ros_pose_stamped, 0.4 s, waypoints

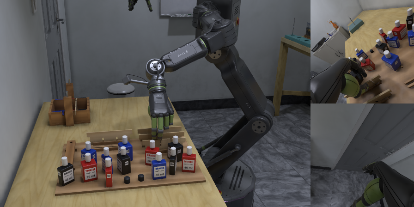R 423 52 386, 0 0 -100, 100 0 0, 96, tips 15 -12 123, 21 106 124, 4 106 125, -13 107 122, -28 104 102. L 40 814 79, -3 6 -100, 51 -86 -7, 16, tips 15 -32 125, 24 -62 125, 7 -63 126, -10 -40 66, -21 -39 60. Base. Camera -342 1798 611, 34 -86 -37, -93 -36 0
right_pose: {position: {x: 0.4229, y: 0.0519, z: 0.3860}, orientation: {x: 0.707, y: 0.707, z: -0.001, w: 0.000}}
right_gripper: {position: 0.0960}
right_thumb: {thumb_x: 0.0150, thumb_y: -0.0120, thumb_z: 0.1231}
right_index: {index_x: 0.0211, index_y: 0.1057, index_z: 0.1242}
right_middle: {middle_x: 0.0040, middle_y: 0.1063, middle_z: 0.1253}
right_ring: {ring_x: -0.0125, ring_y: 0.1067, ring_z: 0.1216}
right_little: {little_x: -0.0281, little_y: 0.1044, little_z: 0.1022}
left_pose: {position: {x: 0.0397, y: 0.8142, z: 0.0785}, orientation: {x: -0.964, y: -0.263, z: 0.006, w: 0.033}}
left_gripper: {position: 0.0157}
left_thumb: {thumb_x: 0.0150, thumb_y: -0.0315, thumb_z: 0.1247}
left_index: {index_x: 0.0240, index_y: -0.0619, index_z: 0.1255}
left_middle: {middle_x: 0.0065, middle_y: -0.0626, middle_z: 0.1255}
left_ring: {ring_x: -0.0098, ring_y: -0.0402, ring_z: 0.0657}
left_little: {little_x: -0.0215, little_y: -0.0391, little_z: 0.0596}
base: {forward: 0.0000, left: 0.0000, turn_left: 0.000}

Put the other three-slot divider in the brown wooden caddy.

right_pose: {position: {x: 0.4231, y: 0.0522, z: 0.3855}, orientation: {x: 0.707, y: 0.707, z: -0.001, w: 0.000}}
right_thumb: {thumb_x: 0.0149, thumb_y: -0.0120, thumb_z: 0.1231}
left_pose: {position: {x: 0.0397, y: 0.8142, z: 0.0485}, orientation: {x: -0.965, y: -0.260, z: 0.011, w: 0.033}}
left_gripper: {position: 0.0155}
left_thumb: {thumb_x: 0.0152, thumb_y: -0.0315, thumb_z: 0.1246}
left_index: {index_x: 0.0241, index_y: -0.0616, index_z: 0.1248}
left_middle: {middle_x: 0.0065, middle_y: -0.0622, middle_z: 0.1249}
left_ring: {ring_x: -0.0099, ring_y: -0.0403, ring_z: 0.0654}
left_little: {little_x: -0.0210, little_y: -0.0392, little_z: 0.0589}
base: {forward: 0.0002, left: -0.0002, turn_left: 0.000}
